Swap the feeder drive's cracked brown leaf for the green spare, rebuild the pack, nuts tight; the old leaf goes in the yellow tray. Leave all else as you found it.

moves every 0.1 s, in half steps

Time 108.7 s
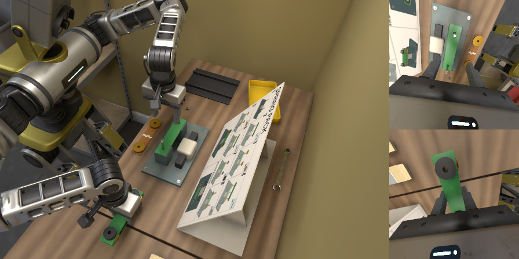C551 R456694329500600500408500539035e389637303 L480665395500600500408500539060e483614467

L432478498
L428522497500500500500
L431556496
L441580497
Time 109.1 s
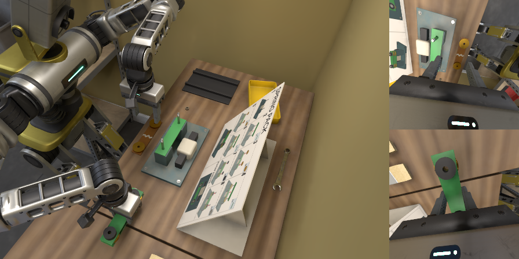C551 R456694329500600500408500539035e389637303 L465668395500600500408500539060e481612465

L453590498
L468594500
L477590499
L486574498e505524483
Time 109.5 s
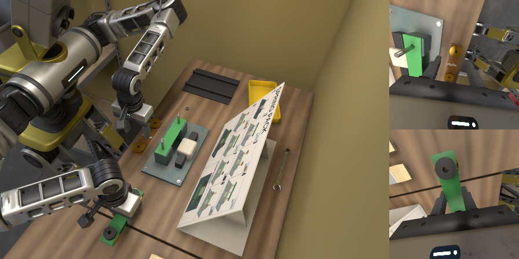C551 R456694329500600500408500539035e389637303 L457688394500600500408500539060e483619460

L494552500
L497526501
hold
hold
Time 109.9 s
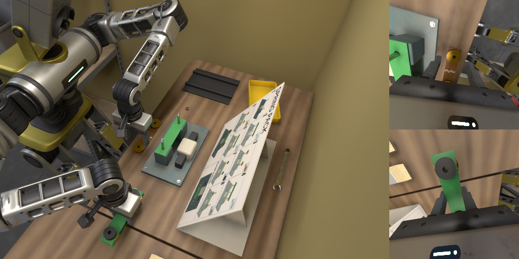C551 R456694329500600500408500539035e389637303 L456695394500600500408500539060e484621458

hold
hold
L500520500
L499542502
L499548502
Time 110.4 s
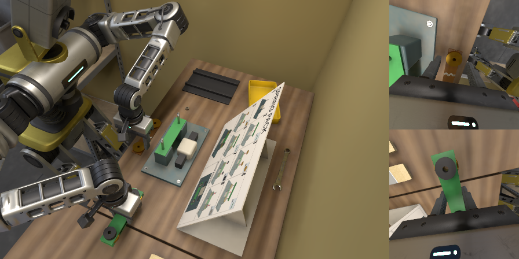C551 R456694329500600500408500539035e389637303 L456701395500600500408500539060e484623458

L499540502
L500524500
hold
L500500500
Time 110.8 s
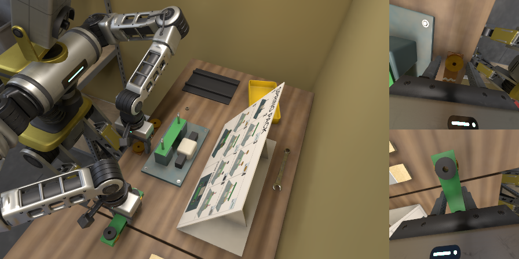C551 R456694329500600500408500539035e389637303 L456705394500600500408500539060e485626456

L499500502500500500460
L500500500500500500460
L500500500500500500460
L500500500500500500490
L500500500500500500490
L500500500500500500490
L500498500
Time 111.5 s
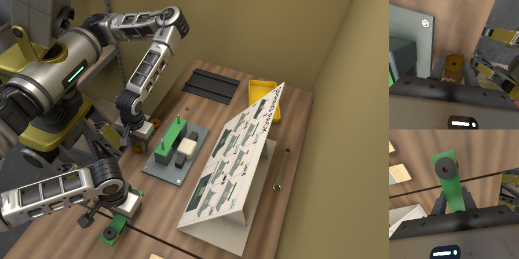C551 R456694329500600500408500539035e389637303 L456705395500600500408500539041e485626456

L500486500
L500468500
L503442499
L508418497
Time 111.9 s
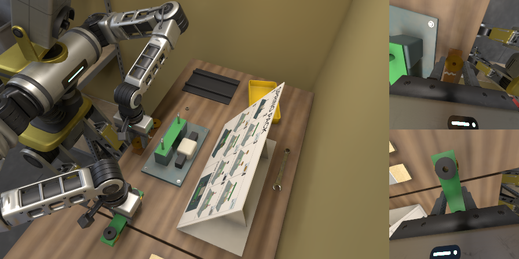C551 R456694329500600500408500539035e389637303 L457696394500600500408500539041e484623458

L519404490
L530402484
L542408476
L553418470e486474492
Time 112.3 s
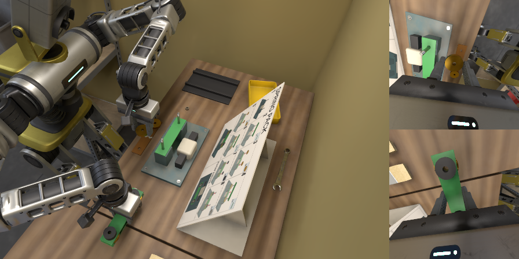C551 R456694329500600500408500539035e389637303 L464676390500600500408500539041e482616460

L567438462
L572464460
L557502471
L535528482
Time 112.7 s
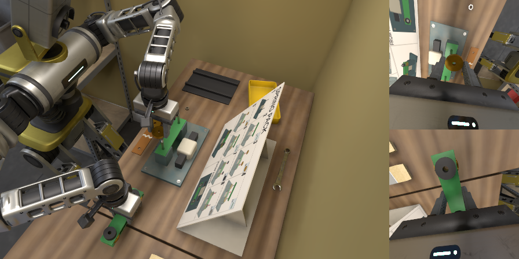C551 R456694329500600500408500539035e389637303 L478671383499600501408499539041e480616455

L515530491
L503518497
L499508502
hold
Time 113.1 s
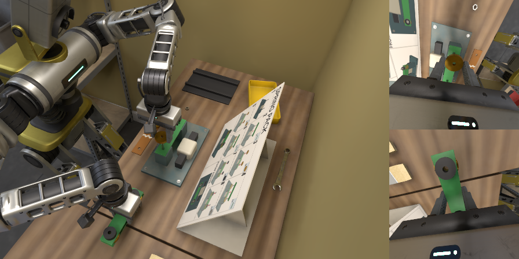C551 R456694329500600500408500539035e389637303 L479675382500600500408500539041e481618454

L500500500
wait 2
L500502500
L500504500
L498506499
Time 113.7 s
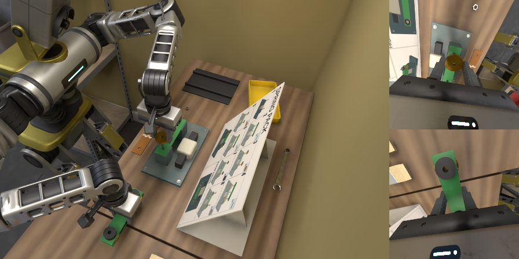C551 R456694329500600500408500539035e389637303 L479675382500600500408500539041e481619454

L498508499
L500510500
L500510500
L500508500
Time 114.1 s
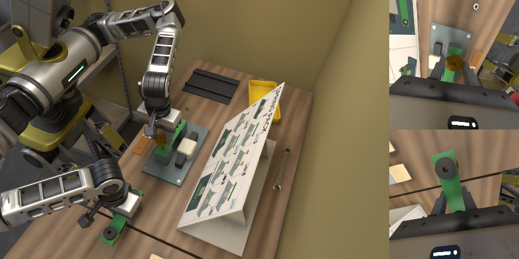C551 R456694329500600500408500539035e389637303 L479677382500600500408500539041e482620454

L499506502
L500506504
hold
L497500501
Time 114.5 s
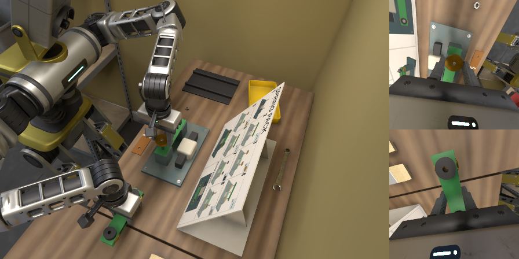C551 R456694329500600500408500539035e389637303 L479679382500600500408500539041e482620455

L494500498
L498500495
L502500496
L502500501
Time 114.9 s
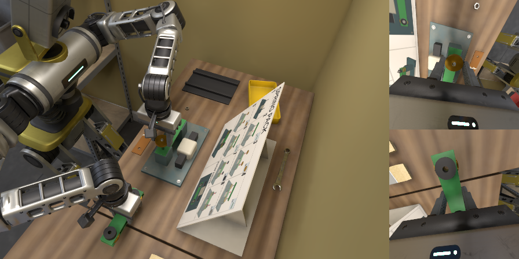C551 R456694329500600500408500539035e389637303 L479679382500600500408500539041e482620454

L503500503
L498502504
L496502500
L497500497
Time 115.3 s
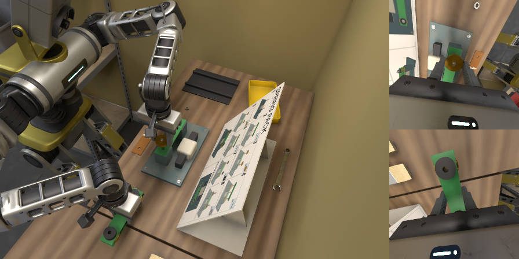C551 R456694329500600500408500539035e389637303 L479679382500600500408500539041e482620454

L500500496
L501500498
L502500501
L502504501
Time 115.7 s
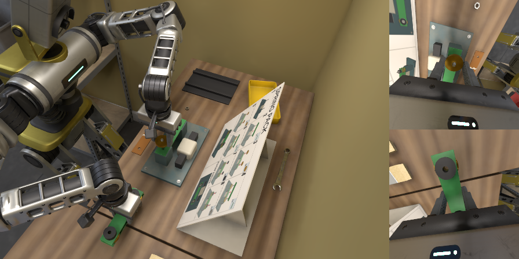C551 R456694329500600500408500539035e389637303 L479679382500600500408500539041e482621454

L500506500
hold
hold
hold
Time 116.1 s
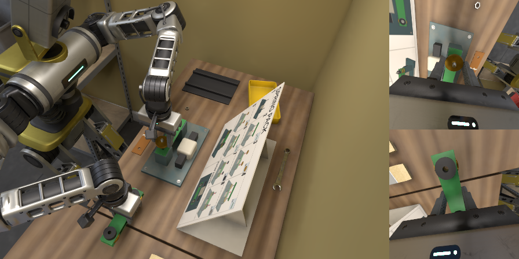C551 R456694329500600500408500539035e389637303 L479680382500600500408500539041e482621454

L500512500
L500526500
L500532500
L500528500
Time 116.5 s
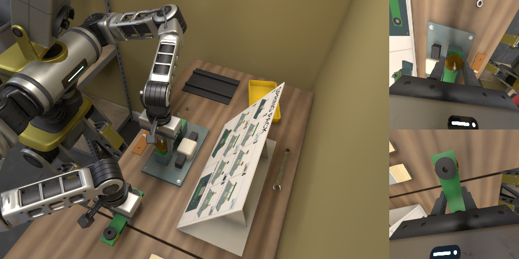C551 R456694329500600500408500539035e389637303 L479685382500600500408500539041e483623454

L500520500
L500512500
hold
L500502500500500500519
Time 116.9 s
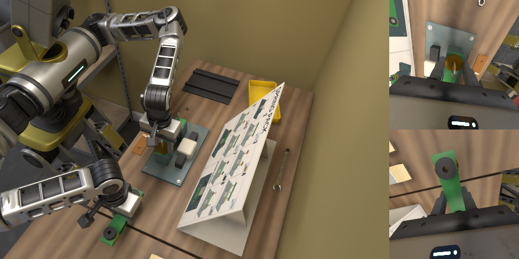C551 R456694329500600500408500539035e389637303 L479688382500600500408500539041e483624454

L500500500
hold
hold
L500496500
L500480500
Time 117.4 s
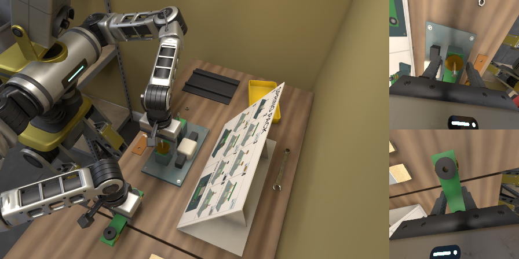C551 R456694329500600500408500539035e389637303 L479688382500600500408500539060e483624454

L499460502
L498434506
L497418514e487458516
L491416529e488454530
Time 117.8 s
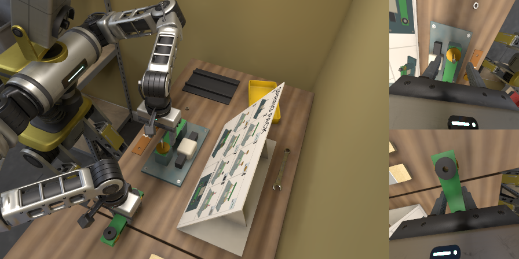C551 R456694329500600500408500539035e389637303 L479675383500600500408500539060e482618455

L485432548
L481466568500500500500
L478504582
L477534583
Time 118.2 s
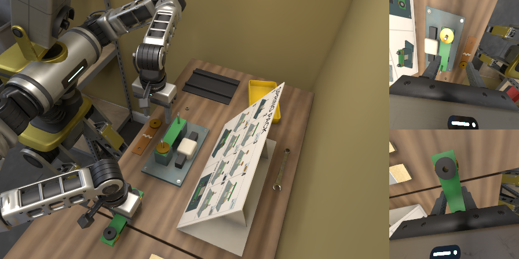C551 R456694329500600500408500539035e389637303 L475667397500600500408500539060e482613469

L478554580
L479568573
L479574567
L482578560e509526547
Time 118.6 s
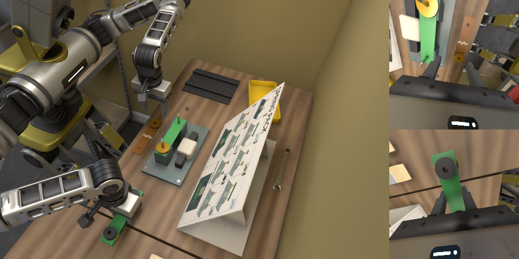C551 R456694329500600500408500539035e389637303 L470680413500600500408500539060e486618483

L486578550e507526535
L491564533
L495548517
L497526507
